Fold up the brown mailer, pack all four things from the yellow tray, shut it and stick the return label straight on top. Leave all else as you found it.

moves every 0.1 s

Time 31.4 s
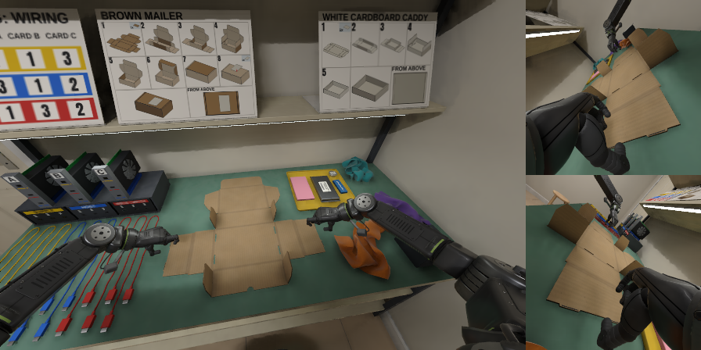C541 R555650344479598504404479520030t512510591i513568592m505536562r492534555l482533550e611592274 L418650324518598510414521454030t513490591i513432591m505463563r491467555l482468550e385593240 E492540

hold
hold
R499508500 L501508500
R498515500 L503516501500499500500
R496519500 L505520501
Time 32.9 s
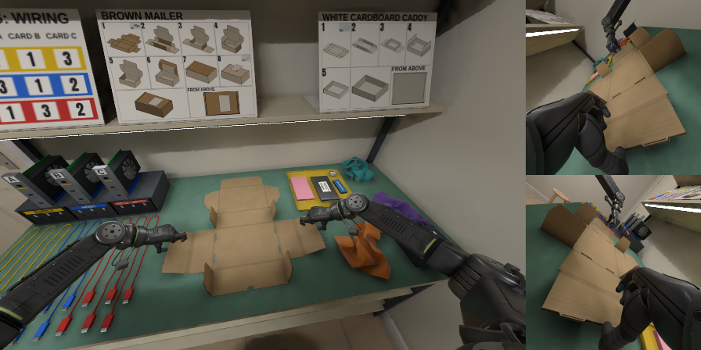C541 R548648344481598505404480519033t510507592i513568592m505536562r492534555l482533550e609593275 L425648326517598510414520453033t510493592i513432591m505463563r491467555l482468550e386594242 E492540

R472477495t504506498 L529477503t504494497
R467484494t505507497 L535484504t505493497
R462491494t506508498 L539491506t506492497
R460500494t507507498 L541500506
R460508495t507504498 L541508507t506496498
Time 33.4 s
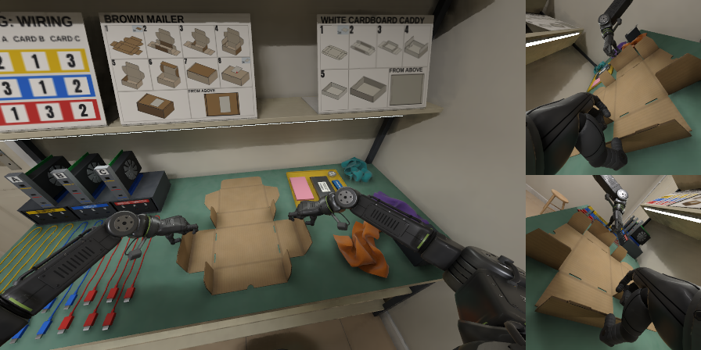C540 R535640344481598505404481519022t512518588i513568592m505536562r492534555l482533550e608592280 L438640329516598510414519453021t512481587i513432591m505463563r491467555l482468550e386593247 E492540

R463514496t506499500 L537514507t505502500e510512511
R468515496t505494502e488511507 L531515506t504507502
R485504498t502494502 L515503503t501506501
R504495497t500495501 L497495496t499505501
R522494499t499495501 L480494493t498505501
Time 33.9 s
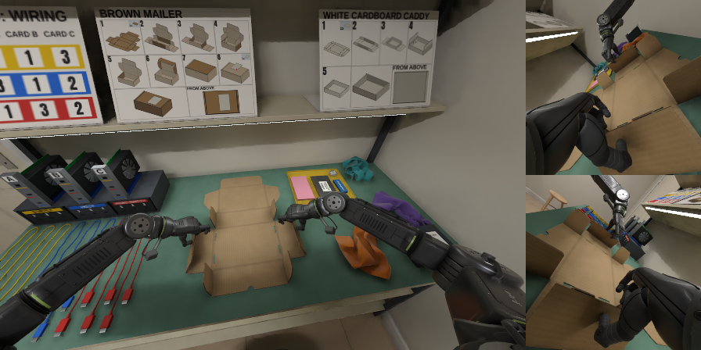C541 R527642341480598504404480519028t517512590i513568592m505536562r492534555l482533550e605594280 L446642329518598509414520453027t516487590i513432591m505463563r491467555l482468550e389595248 E492540

R532496502t498497500 L469496493
R537500505t498498500 L463500494t499503500
R538501506t498499500 L461501494t499501500
R537492504t498499500 L464492493t498501500
R531479501t498501500 L470479491t498499500
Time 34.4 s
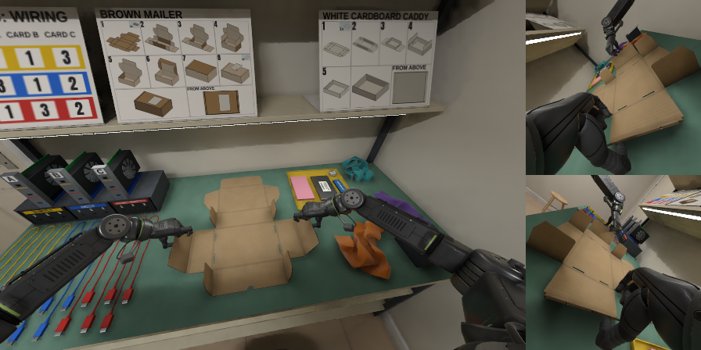C541 R543641343480598504404479519031t514509591i513568592m505536562r492534555l482533550e610591276 L431641326518598510414521453031t514491591i513432591m505463563r491467555l482468550e385592243 E492540

R518464491 L486464486
R505457483 L501457482
R498466483 L507466485500500500500
R497481489 L506481491
hold
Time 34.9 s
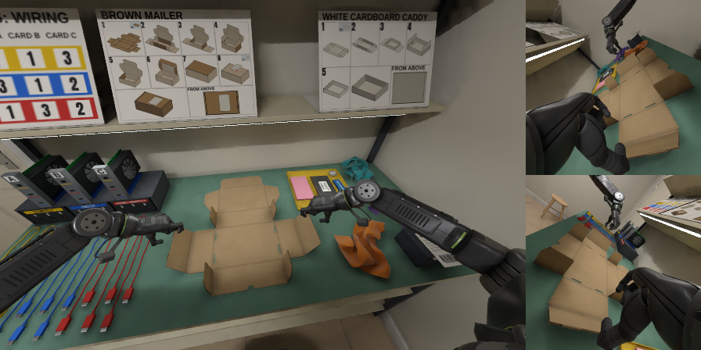C540 R545628339480598505404480520029t513510591i513568592m505536562r492534555l482533550e616583273 L430628322518598510414520453030t512490591i513432591m505463563r491467555l482468550e380585238 E492540

hold
hold
hold
R488498497499507499500t500496503i499505504 L498502498501501498500t501496499i501505500
R476497495499514498500t500491509i499511511 L495505499502503496500t502490499
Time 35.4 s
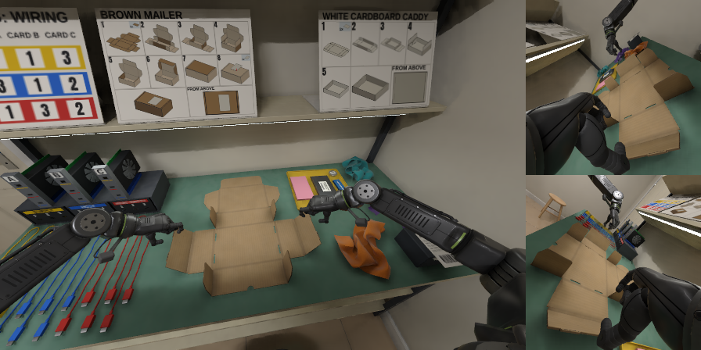C541 R543628338481598504405480523033t513508593i512571594m505536562r492534555l482533550e616583273 L430628321519598510414522454027t513488590i513434591m505463563r491467555l482468550e379584238 E492540

R466495494498519497500t500488512i500515512 L493507500502504495500t501494500i501505500
R463495493498521497500t501485509i501515507 L493508500502504494500i500505500
R462494493498521497500t501488504 L493507500502504494500i500505500
R462494493499521497500 L494508500503504494500
R462494493499521498500t499497500 L493508500503505495500t500498500
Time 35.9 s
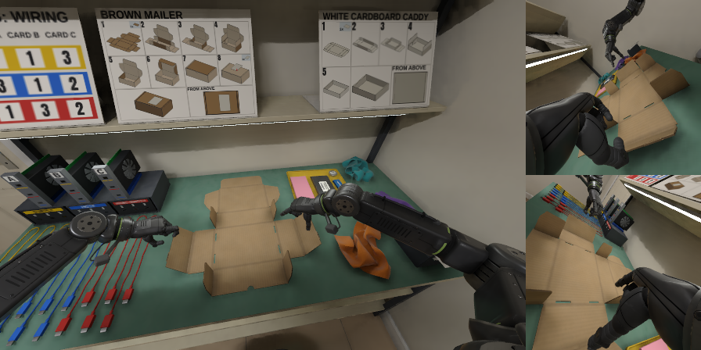C541 R528626336488599506415486550060t514491604i513589604m505536562r492534555l482533550e613586276 L427632322528595512414530460018t514483591i514441591m505463563r491467555l482468550e381588237 E492540

R462494494499522498500 L493508500503504495500t500499500
R462495495499522498500t499499500 L493508500502504495500t500495498i501506498m500500499l501499499
R462497495499522497500 L494508500502504494500t500499500i500501500l501500500
R460502495498522497500e458527521 L494507500502505494500t501496499i501504499
R457508495498522497500 L494507500503505494500t500500501i499497501
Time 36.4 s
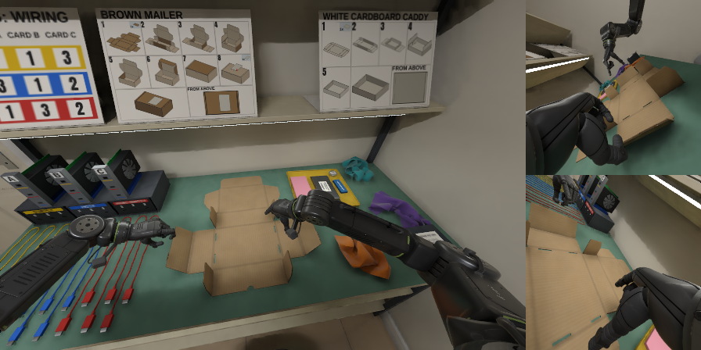C541 R512626334494600506434491575061t512489603i513589604m505536562r492534555l482533550e601596284 L424635322537592513414539467012t514479590i515444591m505463562r491467555l482468550e383592239 E492540

R455518495498521498500 L493508500502505495500m500500501
R454525495498520498500e447523517 L493508500502504495500
R454531495498519498500e447520514 L493508501502504495500t500501500i500499500
R456531496498517498500 L494507501502504495500
R469523496
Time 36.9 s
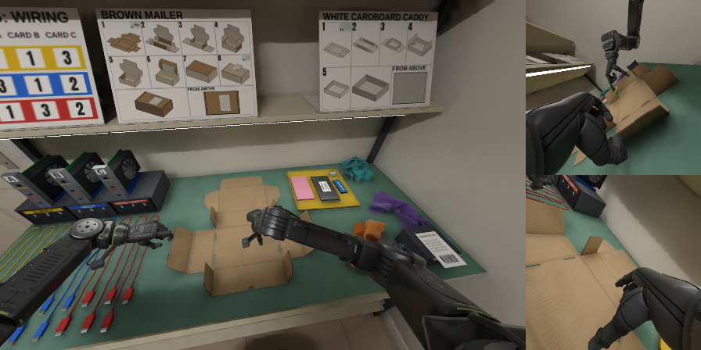C541 R495636333498600504455496589061t512489603i513589604m505536562r492534555l482533550e579606290 L422638323544589513415546473015t514480591i514441591m505463563r491467555l482468550e387595241 E492540

R484512497499506499500 L499502499
R495504498500502500500
hold
R501500499
R501500499
hold
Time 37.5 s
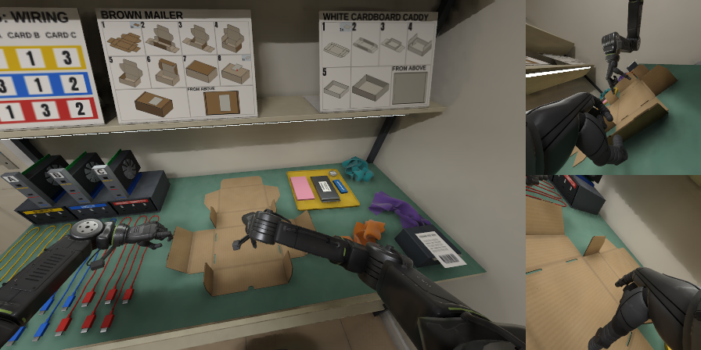C541 R490639332499600503460496591061t512489603i513589604m505536562r492534555l482533550e573608290 L421639323545588513416547474015t514480591i514441591m505463563r491467555l482468550e387596242 E492540

hold
R502500499
L502499499
R502500499
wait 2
R502517499 L505504500501500500500
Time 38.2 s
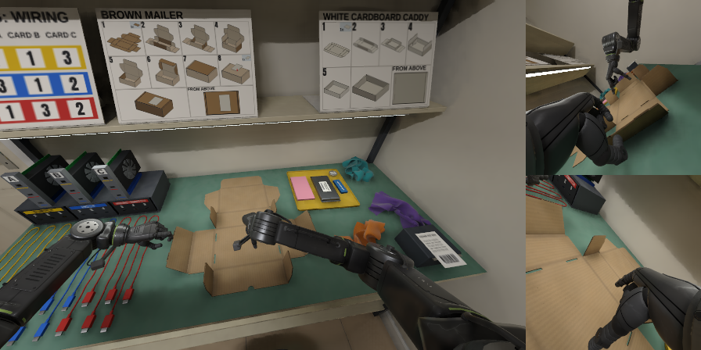C541 R491639332499600503460496591061t512489603i513589604m505536562r492534555l482533550e574608290 L422639323545588513416547474015t514480591i514441591m505463563r491467555l482468550e387596242 E492540

R502533500 L509509501
R502540500 L512513501e505505505
R501536499 L513514501
R501529499 L513514501
R501523499 L513514501
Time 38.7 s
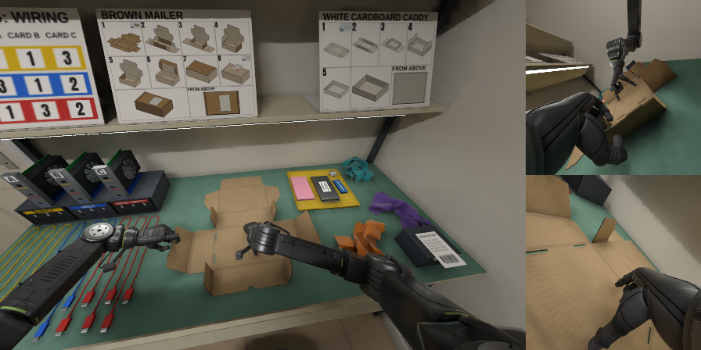C541 R491653332499600503460497591061t512489603i513589604m505536562r492534555l482533550e574612286 L426644323545588514416547475015t514480591i514441591m505463563r491467555l482468550e389598243 E492540

R501514499 L509510501
hold
Rt501502501
Rt502502501
hold
Rt503503501
Lt501495500i501505500
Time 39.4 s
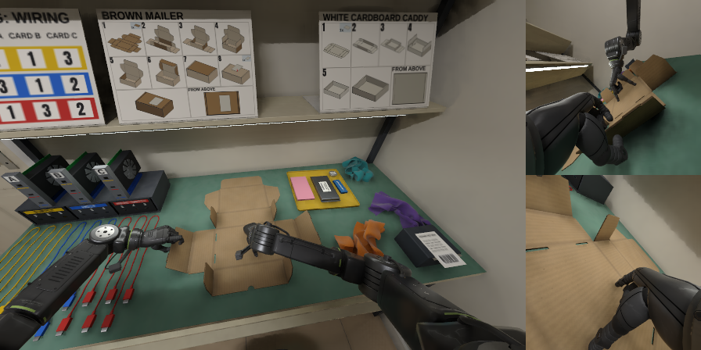C541 R491655333499600502460498591062t511488603i513589604m505536562r492534555l482533550e573613286 L428647324545588514416547475015t514480591i514441591m505463563r491467555l482468550e391600244 E492540

Rt503503501
Rt503504502 Li500505500
Lt500498500i500505500
Rt504505502 Lt500499500i500505500
Ri499500500 Lt500499500i501505500
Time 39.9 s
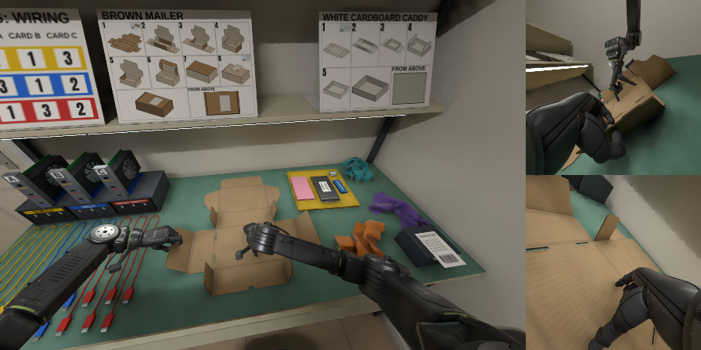C541 R491655333499600502459498591062t512488603i513589604m505536562r492534555l482533550e573613286 L428647324545588514416547475006t515475591i515449592m505463563r491467555l482468550e391600244 E492540

Lt500497500i501505500
Lt500497500i501505500
Rt504505502 Lt500497500i500505500
Lt500496500i500505500
Rt505505502 Lt500496500
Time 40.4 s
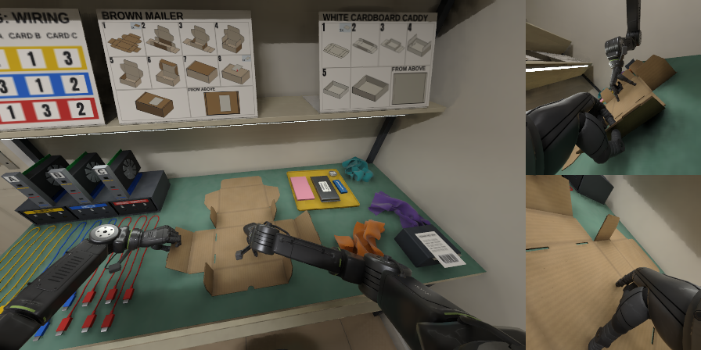C540 R491655333499600502459498591062t512488603i512589604m505536562r492534555l482533550e573613286 L428647324545588514416547475000t515472591i516455592m505463563r491467555l482468550e391600244 E492540

Rt505506502i500499500 Lt500500499i500501499
Lt501492495i502508494m500500498r500499499l500499499
Lt503483488i504515487m500500497r500500498l500500498
Lt503478485i505519483r500500497
Rt505507502 Lm500500497l501500498
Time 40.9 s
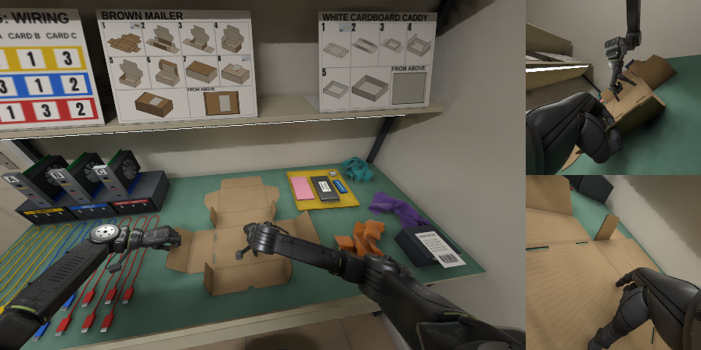C541 R491655333499600502459498591062t513488603i512589603m505536562r492534555l482533550e573613286 L428647324545588514416547475000t515469590i516457591m505463560r492467553l482467548e390600244 E492540

Lt504478485i505520483r500500498l501499498
Ri501499500 Lt504478485m500500497r500500498
Lr500500498l500500498
R501507499502501501500
Rt505508502 Lm500500498r500500498l500500498
Rt505508503
Rt505509503i500498501
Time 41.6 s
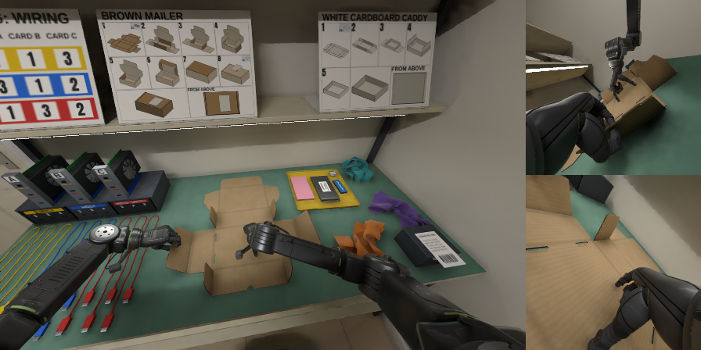C540 R491655333499600501460499591062t512488603i513588603m505536562r492534555l482533550e573613286 L428647324546588514416548475000t515469590i516457592m505463556r492467550l482467545e390600244 E492540

Ri500496502 Lm500500498r500499498l500499499
R501506498i500494502
Rt505509503i500493502
Rt505510503 L503495500499500503500m500499498r500499499l500499499
Ri500493502 L509485501498500508500
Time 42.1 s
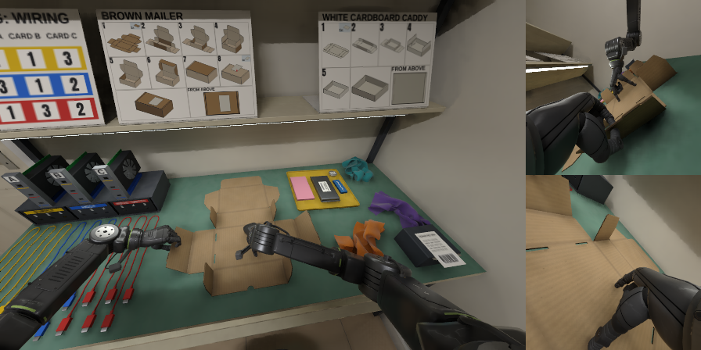C540 R491655333499600502460498591060t512489603i513586604m505536562r492534555l482533550e573613286 L428647324545588514416548475000t515469590i516457592m505463554r492466548l482466544e390600244 E492540

L515476501497500512500
Ri500493502 L518471502496500514500
L521471503495500515500
L524472503495500516500i505521481r500499500
Rt506510503 L526474504495500517500
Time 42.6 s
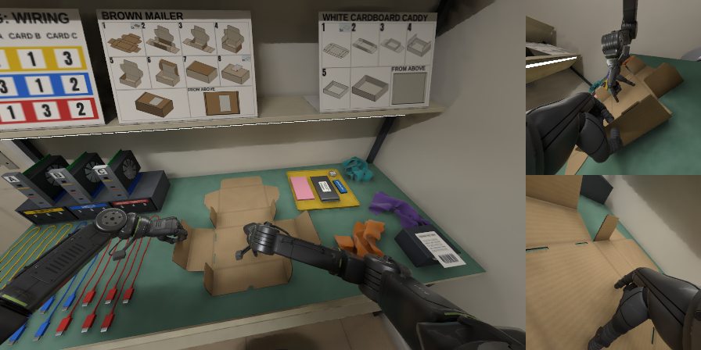C540 R491655333499600502460498591060t512489603i513585605m505536562r492534555l482533550e573613286 L435637325527596508408528473000t514468590i516457592m505462553r492465547l482465543e387593246 E492540

L528474504495500517500
Rt506511503i501494501 L530477504496500516500
Ri501495501 L532481505497499514500
L533486505497499512500
L535489505497500511500
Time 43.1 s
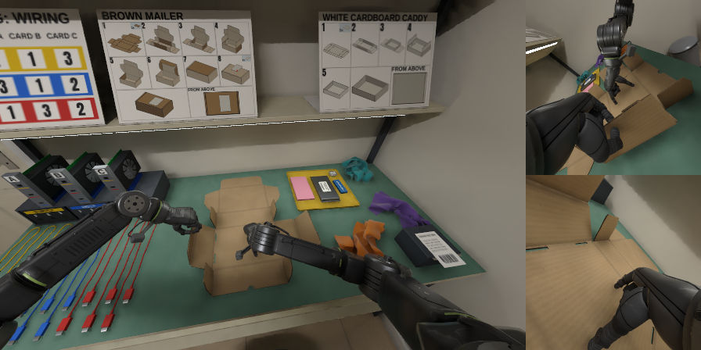C540 R491655333499600502460498591059t512489603i513585605m505536562r492534555l482533550e573613286 L446629327505600502404506472000t514468590i516457593m505462553r492464547l482465543e388589256 E492540

L535491505497500510500e516497530
Rt506511503 L536492506497500510500e517494531
Ri500494501 L526494504498500507500i506521479e512492524
Rt506512503 L509497502499500502500
L490501498501500497500
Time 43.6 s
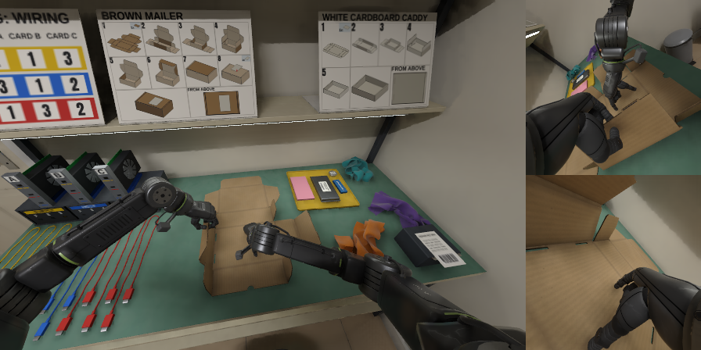C540 R490655333499600502460498591059t513489603i513584605m505536562r492534555l482533550e573613286 L457625329493600498404493472000t514468590i516457593m505462553r492464547l482465543e393587266 E492540

R501507499i500494501 L474504496502500492500
Ri500493501 L466508495503500489500t505480486
Ri500493502 L462512494503500488500
Ri500492502 L462515494504500487500
L463518494504500486500
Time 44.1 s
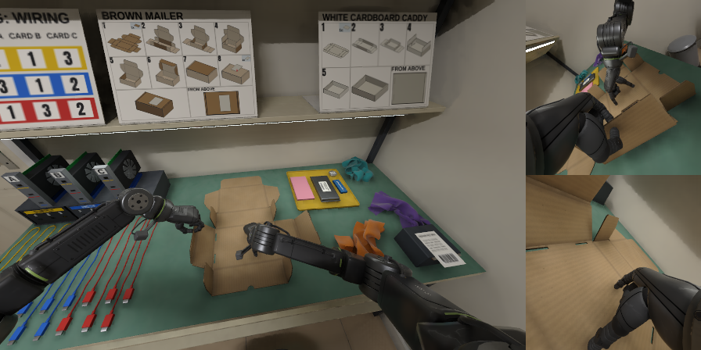C540 R491655333499600502459497591059t513489603i513583605m505536562r492534555l482533550e573613286 L445629327507600502404507472000t514468590i516457593m505462553r492464547l482465543e387587256 E492540

L470517495503499489500
L481511497502499493500
Rt506511503
hold
Rt506510503
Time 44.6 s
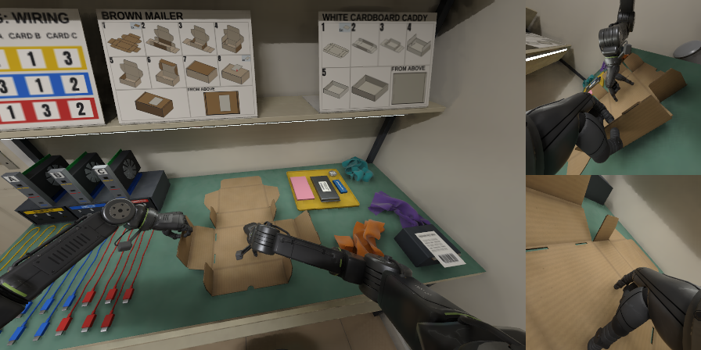C540 R491655333498600502459497591059t513489603i513583605m505536562r492534555l482533550e573613286 L438633326517598506406518472000t514468590i516457593m505462553r492464547l482465543e385589250 E492540

hold
hold
Rt505510502
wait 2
Rt505509502
Rt505508502
Rt505507501
Rt505506501 Lt505481487i506520481
L500500500t502490495i503511491
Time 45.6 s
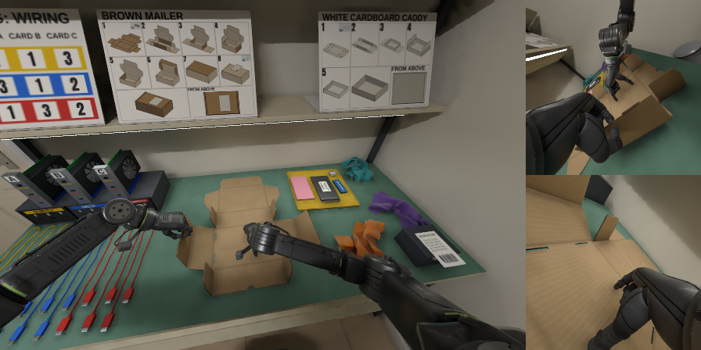C540 R491654333499600502459497591059t513489603i513583605m505536562r492534555l482533550e573613286 L438633326517598505406518472000t514468590i516457593m505462553r492464547l482465543e385589250 E492540

Ri501493501 Lt500501500i500501500
Rt505505501 Li500499500
Lt500502500i500498501
Rt504505501 Lt500502500i499497501
Lt500503500i499496500
Ri500492502 Lt500508500i499489499m500501504r500501503l500500502
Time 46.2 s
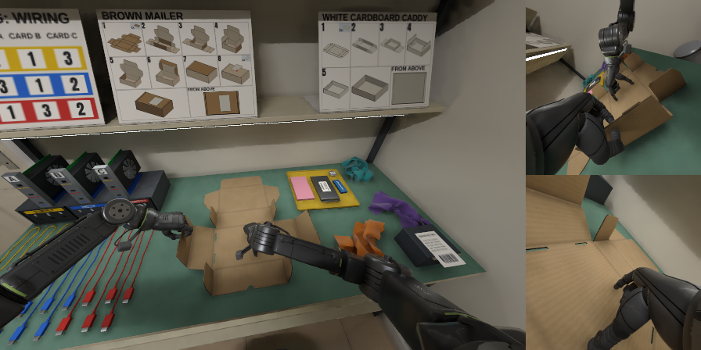C540 R491654333499600502460497591059t513488602i513583605m505536562r492534555l482533550e573613286 L437633326517598505406518472002t514472590i515453593m505462553r492464547l482465543e385589250 E492540

Lt500511500i499487498m500502504l500501503
Lt500508500m500500505r500502504l501502505
Lt500503500m500500505r500501504l500501503
Ri501493501 Lm500500505r500501504
Ri501494501 Lm500501504r500500504l500500501
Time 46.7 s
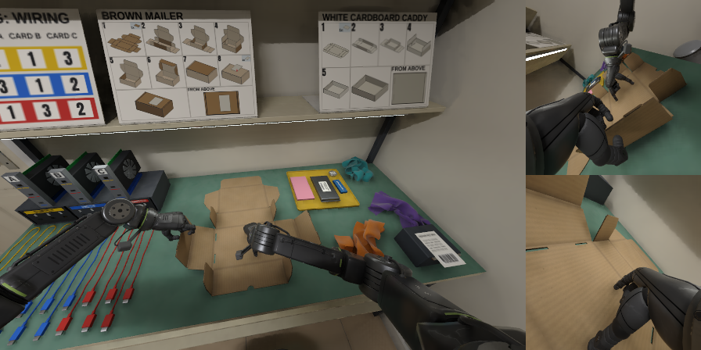C540 R491654333499600502460497591059t513488602i513583606m505536562r492534555l482533550e573613286 L437633326517598505406518472015t514480590i514441592m505463561r492466554l482466547e385589250 E492540

Ll501501503
hold
R501500499t504505500 L500495500l500500501
R501489499 L499487500
R501477499e503493507 L501478499500498500500
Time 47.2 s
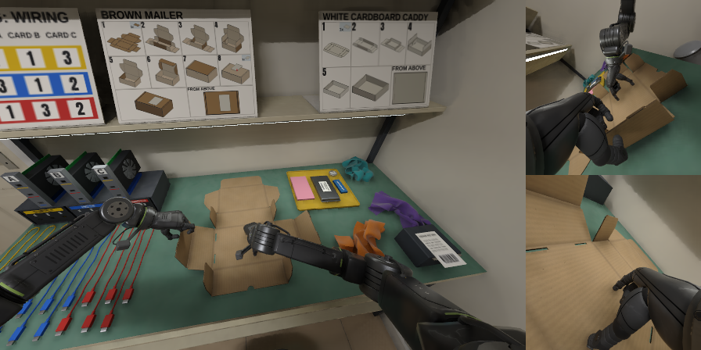C541 R491653332499600502460497592052t516492602i514578606m505536562r492534555l482533550e573613286 L437631325517598505406518472015t514480590i514441592m505464562r492466556l482467550e385588249 E492540

R501467499t500500501i500499500 L506472498500495501500
R504462499501499500500t497497501i499509498 L513473497499490502500l500500501
R508461499501497500500i499511498 L518479498499486503500
R518461500501493501500i499509498 L522484498498483503500
R531464501502487501500t499500500i500504499 L524487499499482503500
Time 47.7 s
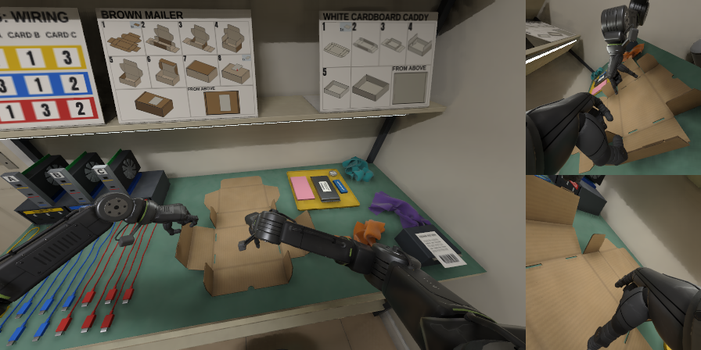C541 R494638332498600504456495590060t514490603i513588604m505536562r492534555l482533550e577608289 L443622325512599506411514456015t514480590i514441592m505464562r492466556l482467550e383584248 E492540

R541465502503483502500t499500500 L525489498499482502500
R546466502503481502500 L526489498499482502500e501496507
R538473501502484502500 L521491498499486502500
R523483500 L513494499500491501500
L505497499500496500500
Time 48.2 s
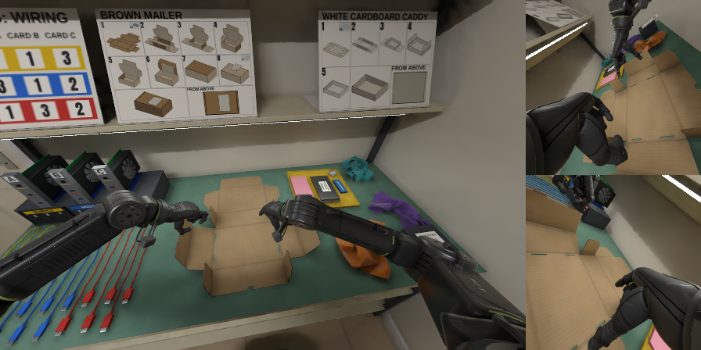C541 R508627333494600507438491578060t513490603i513589604m505536562r492534555l482533550e595597287 L450618325508599507422510438015t514480590i514441592m505464562r492466556l482467550e382583250 E492540

hold
hold
R501500499
hold
Lt500505505i499492503m500499505r500500501
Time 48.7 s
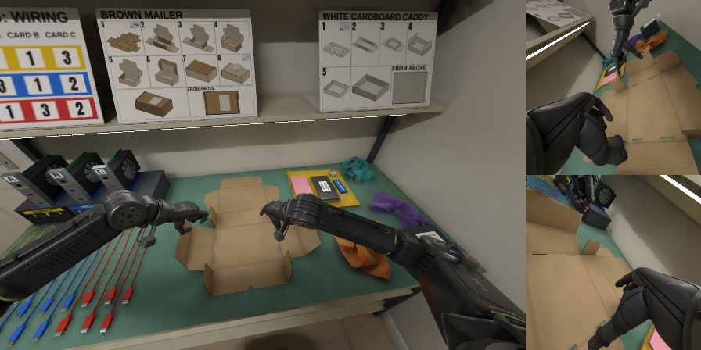C541 R508626333494600506438492578060t513490603i513589604m505536562r492534555l482533550e596597287 L451618325508599507422511438015t514480591i514441592m505464562r492466556l482467550e383583250 E492540

Lt500519511i499475506m499489521r499500512l501501506
Lt500535508i502462502m498458534r497477537l499493526
Lt499543496i504459495m498438526r496444539l495462537
Lt499533489i504473492m499441508r497431520l491432516
Lt498518489i503487494r500448499l493438496
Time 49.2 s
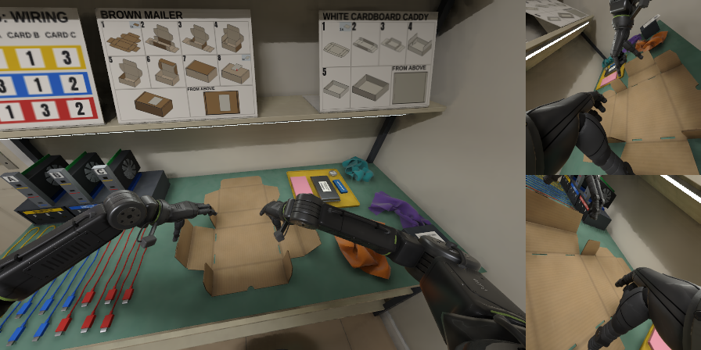C541 R508626333494600506438492578060t513490603i513589604m505536562r492534555l482533550e596597287 L451618325508599507422511438080t513528593i517392591m503401596r488408597l475418587e383583250 E492540

Lt500506494m500482493r502472490l497463482
Lt500502497r501487493l500488489
R504500500501498501500t500503501i500497501 L503500500500499500500t500497503i500502503m500501503r500501502l502502502
R516500502503492503500t500508501i500492501 L511501501500493501500t500491507i500508507m500510508r500506505
R529500504504485505500t500511497i500489496 L521503502499486501500t500489509i500512509m500512509r500510508l502507507
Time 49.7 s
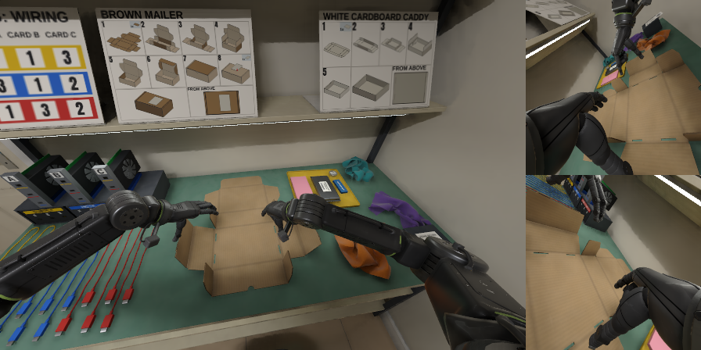C541 R511627334493599508434489575052t513495605i513583605m505536562r492534555l482533550e598596286 L453618325508599507425510435080t513526594i518395594m503396597r489396594l476401576e384583251 E492540

R539500505505480507500t500512492i500488491 L529503502499482501500t500494505i500503502m500501500r500504503l501502502
R543500506506478508500t500511488i500489487 L532503502499480501500t500486506i499507502m500502499r500503502l500502502
R544501506506478508500t500510489i500490490 L533503503500480500500t500503498i500503502m500502502r500502501l500501501
R544502507506478509500t501511493i501490495 L532503504500479500500t500502498m500503503
R543503508506479509500t501510497i501490499 L531503503500479500500t500503499m500502503l500501501
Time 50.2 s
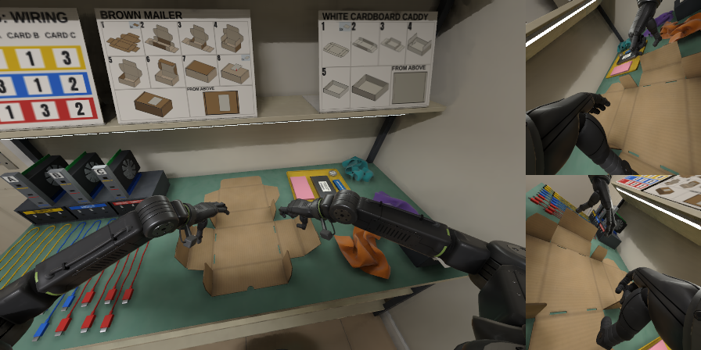C541 R527628336479597510416477549025t514513591i513564592m505536562r492534555l482533550e614584277 L465620327505600507446508416080t513520598i518402599m503401600r489401597l476404579e390590258 E492540

R542505510505479509500i501495500 L531504503499479501500t500488505i500505502m500503501
R540509510505479509500t500503500i500496500 L531507504499479501500t500500501i499500500m500501500e531515526
R538512510504478510500 L531512505499480501500t500501499i500499499e530509527
R536515510504478511500 L529522505499481501500e528504526
R534518510503478511500t500501500 L527533505498482501500t500502499i500499500e527503524
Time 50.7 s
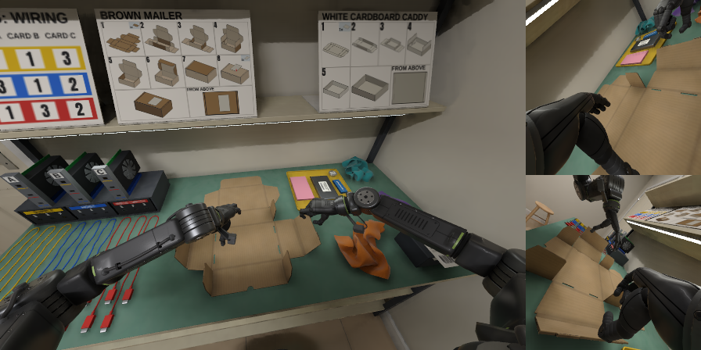C541 R544633341464593507409463520017t514518591i514559592m505536562r492534555l482533550e616583272 L477626329501600506473506404080t513518599i518403599m503402600r489401597l476404580e402596268 E492540

R533521510503478511500t500501499i501497499 L524541506498483501500e527502522
R530520508502479510500t500507498i501491497m500500498r500500498l501500499 L520542506498485500500e525501520
R520514505502485507500t500501499i500499499m501500500r499500500l501500500 L513531504499490500500e517501513
Ri499503501m500500501r500500501
Rt500498501r500500501
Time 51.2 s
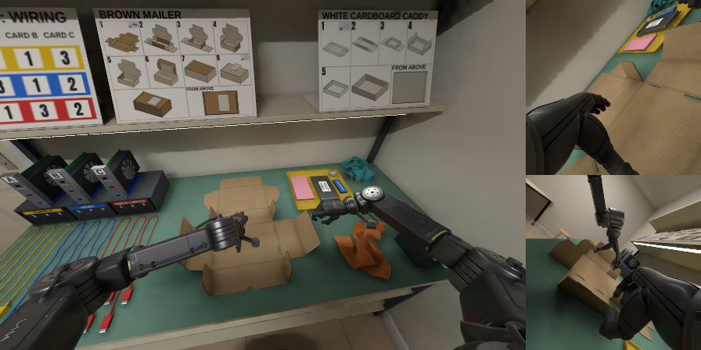C541 R553639343452588500412452499014t514521590i514557591m505536562r492534555l482533550e609591277 L484639331500600503489503401080t512519599i517402599m503402600r489401597l476404580e411597275 E492540

hold
Ri500501500
hold
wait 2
R497499498 L498500499
hold
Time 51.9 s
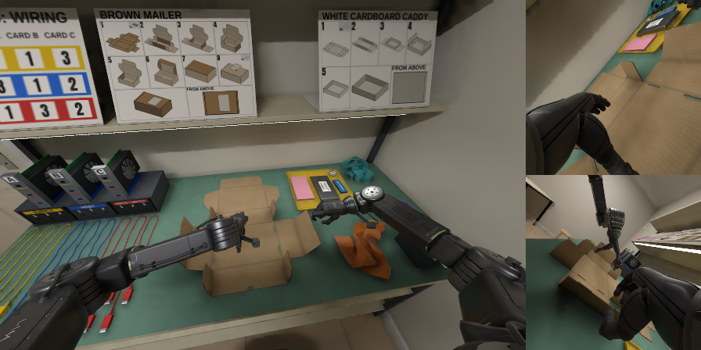C541 R553639343453588500412453498015t514520591i514559591m505536562r492534556l482533550e609591277 L484639331500600503489503401080t512519599i517402600m503402600r489401597l476404580e411597275 E492540

hold
hold
L499502499
R495504498 L499518499
R491509498 L499534499
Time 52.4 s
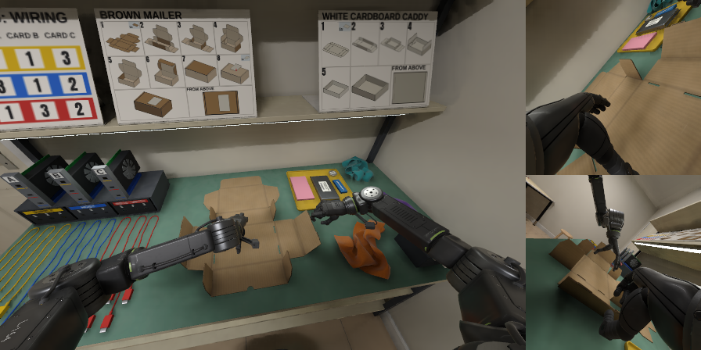C541 R552640343453588500412453498015t514520591i514559591m505536562r492534556l482533550e609591277 L484642331500600503489503401080t512519599i517402600m503402600r489401597l476404580e411598275 E492540

R488513497 L499541499
R488514497499500500500 L499537499
R488515497 L499530499
R488514497 L499524498e504506496
R491510497 L499515498
